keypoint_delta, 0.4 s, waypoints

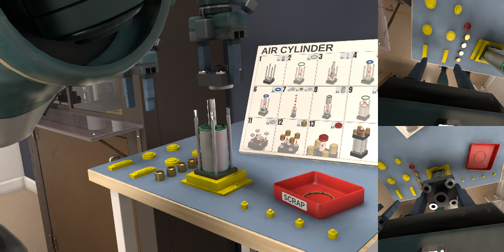R 56 86 793, 1 100 1, 68 0 -73, 65. L -128 148 922, 0 100 1, 68 1 -73, 66. Base. Camera 310, -2 22 97, 100 8 0

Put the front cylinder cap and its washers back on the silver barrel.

R478511499505501495496500503 L501500500499499500498499499 B499500500
